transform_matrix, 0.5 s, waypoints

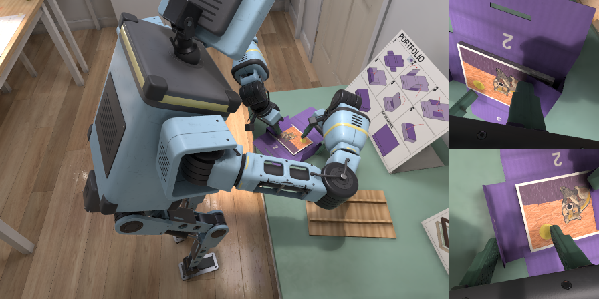R 498 -135 27, -32 16 -93, -20 95 23, 67. L 418 -33 28, 42 -17 -89, -19 94 -27, 0. Base. Camera -14 -711 918, 19 60 -78, 92 -38 -6
right matrix: -0.926 -0.198 -0.321 0.498 -0.258 0.954 0.155 -0.135 0.275 0.227 -0.934 0.027; gripper: 0.067
left matrix: -0.888 -0.188 0.419 0.418 -0.280 0.945 -0.170 -0.033 -0.364 -0.268 -0.892 0.028; gripper: 0.000
base: 0.000 0.000 0.000

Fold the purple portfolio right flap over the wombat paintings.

right matrix: -0.914 -0.202 -0.353 0.493 -0.244 0.967 0.078 -0.106 0.326 0.157 -0.932 0.045; gripper: 0.071
left matrix: -0.891 -0.189 0.413 0.418 -0.278 0.946 -0.167 -0.032 -0.360 -0.263 -0.895 0.023
